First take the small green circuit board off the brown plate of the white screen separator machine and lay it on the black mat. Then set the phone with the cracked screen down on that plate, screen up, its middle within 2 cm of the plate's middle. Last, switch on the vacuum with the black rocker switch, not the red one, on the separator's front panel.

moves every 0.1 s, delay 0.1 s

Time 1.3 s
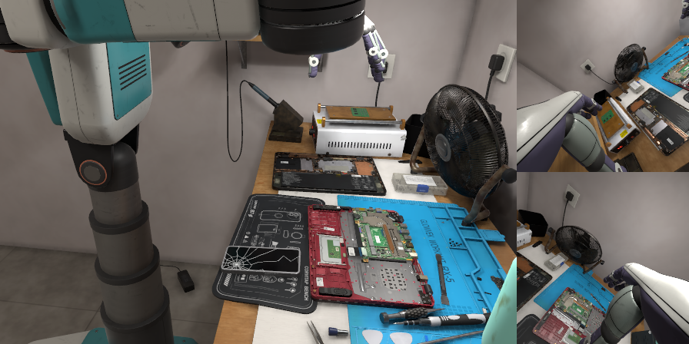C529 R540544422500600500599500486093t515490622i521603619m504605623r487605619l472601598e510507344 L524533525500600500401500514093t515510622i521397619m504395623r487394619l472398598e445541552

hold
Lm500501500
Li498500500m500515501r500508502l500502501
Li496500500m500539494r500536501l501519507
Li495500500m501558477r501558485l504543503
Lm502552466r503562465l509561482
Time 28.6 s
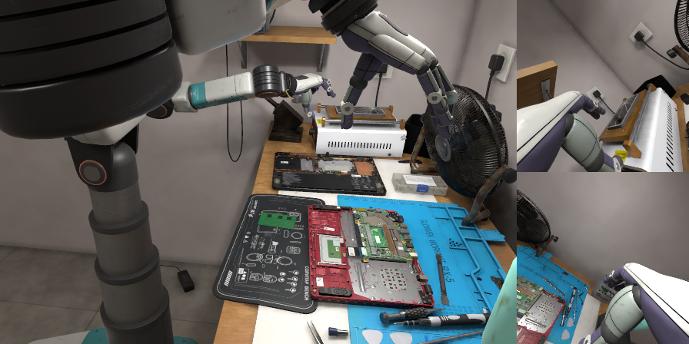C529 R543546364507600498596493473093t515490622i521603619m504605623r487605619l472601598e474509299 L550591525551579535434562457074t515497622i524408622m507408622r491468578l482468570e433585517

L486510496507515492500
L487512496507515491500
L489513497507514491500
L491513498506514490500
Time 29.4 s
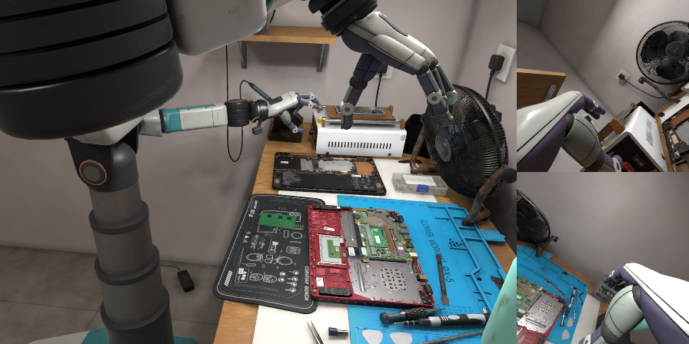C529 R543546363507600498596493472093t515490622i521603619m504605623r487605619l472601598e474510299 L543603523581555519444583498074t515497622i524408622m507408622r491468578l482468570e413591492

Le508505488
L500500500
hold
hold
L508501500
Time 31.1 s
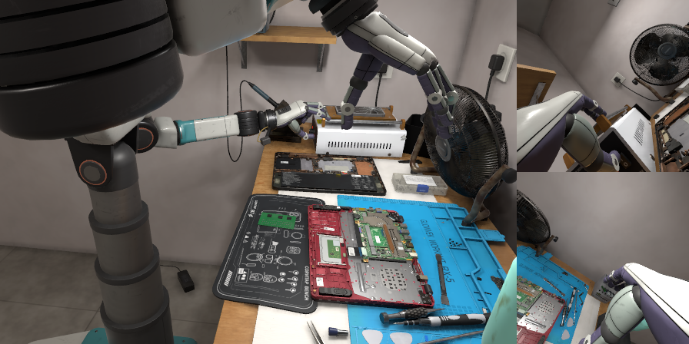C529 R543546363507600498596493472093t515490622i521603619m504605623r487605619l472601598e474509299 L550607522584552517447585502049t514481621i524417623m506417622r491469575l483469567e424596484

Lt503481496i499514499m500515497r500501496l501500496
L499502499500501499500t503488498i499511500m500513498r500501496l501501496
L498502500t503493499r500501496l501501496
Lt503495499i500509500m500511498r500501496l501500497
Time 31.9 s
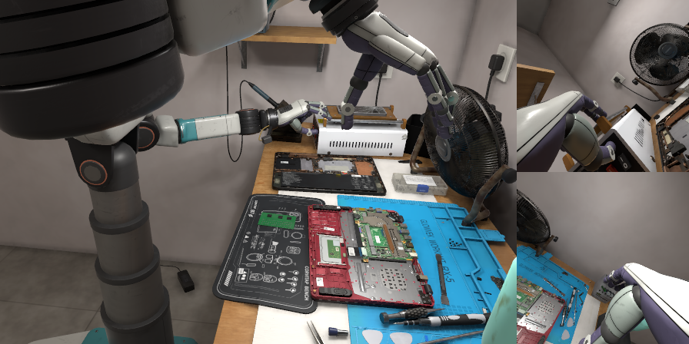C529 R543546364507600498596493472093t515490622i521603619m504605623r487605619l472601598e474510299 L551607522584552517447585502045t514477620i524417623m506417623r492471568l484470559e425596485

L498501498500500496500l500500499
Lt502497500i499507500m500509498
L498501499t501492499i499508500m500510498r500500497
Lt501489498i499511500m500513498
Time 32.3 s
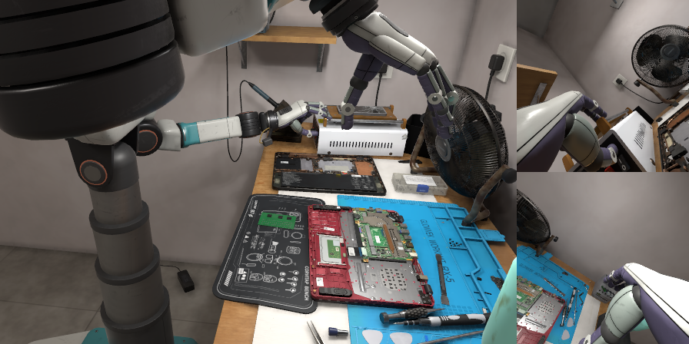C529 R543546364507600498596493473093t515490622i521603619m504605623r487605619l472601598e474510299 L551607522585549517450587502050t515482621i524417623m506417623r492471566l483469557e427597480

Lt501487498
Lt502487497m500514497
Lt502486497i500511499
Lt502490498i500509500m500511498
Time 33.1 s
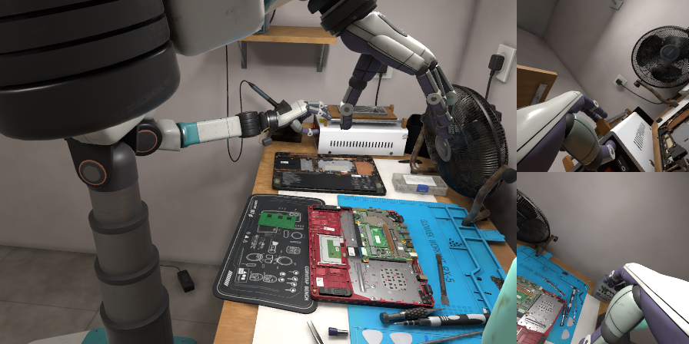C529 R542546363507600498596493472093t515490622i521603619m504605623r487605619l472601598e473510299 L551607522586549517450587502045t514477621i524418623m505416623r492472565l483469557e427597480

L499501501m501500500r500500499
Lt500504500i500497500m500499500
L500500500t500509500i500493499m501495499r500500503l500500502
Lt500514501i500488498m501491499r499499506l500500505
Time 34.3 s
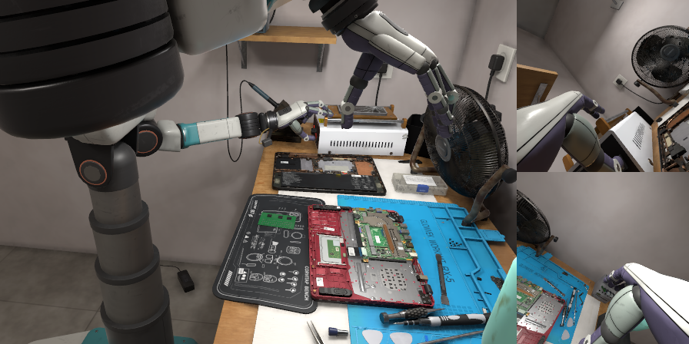C529 R543546364507600498596493473093t515490622i521603619m504605623r487605619l472601598e474509299 L551607522586549517450587502078t515498622i524406622m506405623r492469575l482468566e427597480

L496496500l500500504
R500500500 L493495500
L488493499500500502500
L481492497500500504500
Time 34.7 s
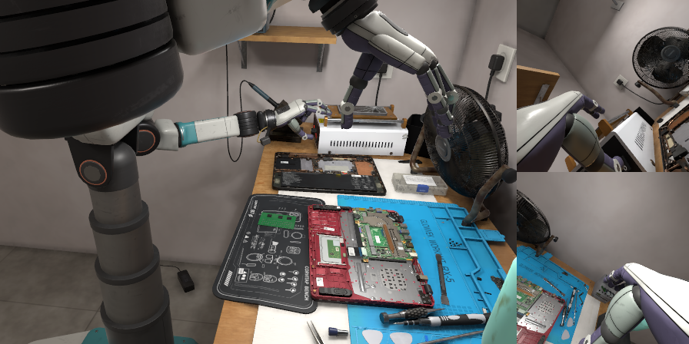C529 R543546363507600498596493472093t515490622i521603619m504605623r487605619l472601598e474509299 L549606522586549517450587502078t515498622i524406622m506405623r492469578l482468570e425597480

L473487493500500506500
L467482488501500509500
L469479485501500509500
L475482485500501508500
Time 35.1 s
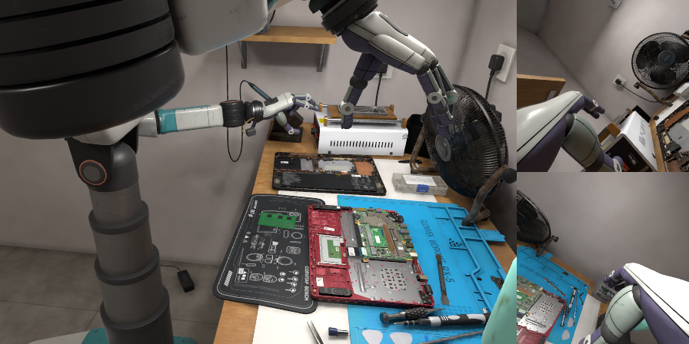C529 R543546364507600498596493473093t515490622i521603619m504605623r487605619l472601598e474509299 L538600519580557518442581502078t515499622i524406622m506405623r492469578l482468570e407588493

L486489490
hold
L500500500500500500500
hold
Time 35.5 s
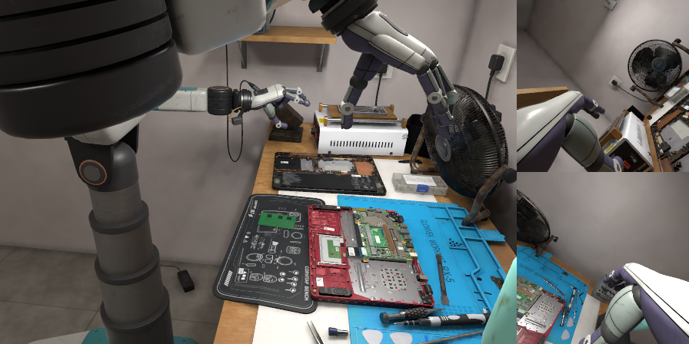C529 R543546363507600498596493472093t515490622i521603619m504605623r487605619l472601598e474510299 L531596515576563517436577503078t515499622i524406622m506405623r492469578l482468570e398576507

hold
hold
hold
hold
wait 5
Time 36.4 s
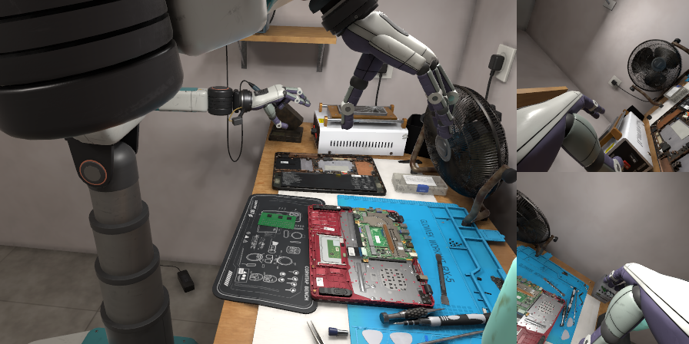C529 R543546363507600498596493472093t515490622i521603619m504605623r487605619l472601598e474509299 L531596515576563517436577503078t515499622i524406622m506405623r492469578l482468570e398576507

hold
L499499500
R498499501
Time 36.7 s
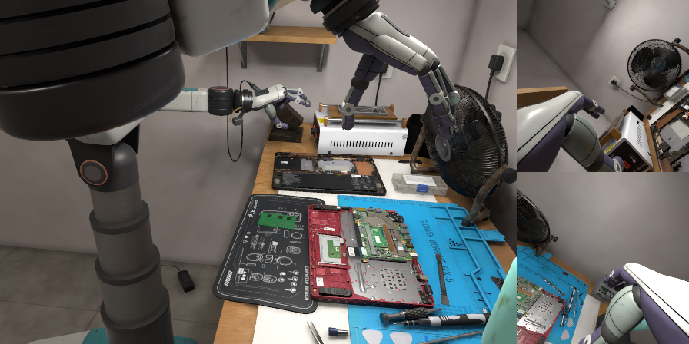C529 R542546363507600498596493472093t515490622i521603619m504605623r487605619l472601598e474510299 L531596515576563517436577503078t515499622i524406622m506405623r492469578l482468570e398576507

done
